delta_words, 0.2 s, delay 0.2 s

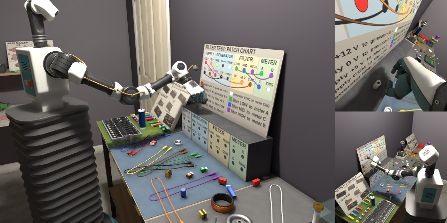R 163 404 1317, 18 98 12, 59 -1 -80, 12, tips 17 28 106, 18 66 107, 7 43 74, -10 40 66, -21 39 60. Base. Camera 637, -1 32 95, 100 3 0

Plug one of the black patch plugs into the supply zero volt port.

R left 26 down 30 near 73 cw 16 tipright 3 close 2t500502500i500498499m500500500r500500500l500500500 B500500500
